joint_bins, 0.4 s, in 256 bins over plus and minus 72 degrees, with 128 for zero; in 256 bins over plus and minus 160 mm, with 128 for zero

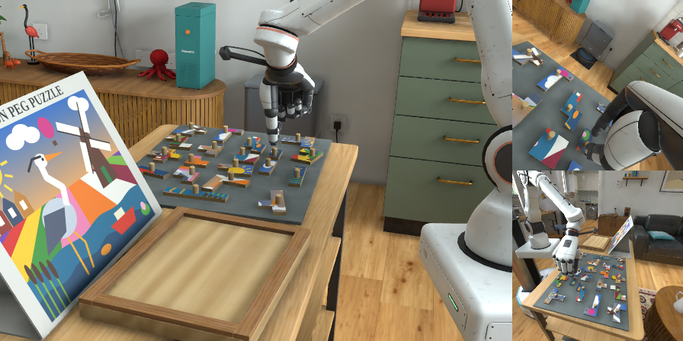R joints 38 16 107 -61 59 79, 440 -447 828, 0 0 -100, -26 -97 0, 3, tips 22 48 177, 23 84 178, 9 62 106, -14 57 94, -30 55 85. Torso joints 364. Base. Camera 555 983 1301, -5 -93 -37, -100 4 3

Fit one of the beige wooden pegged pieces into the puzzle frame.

128 128 128 128 128 129 7 128 128 128 128 128 128 128 128 128 128 128 128 128 128 128 128 128 128 128
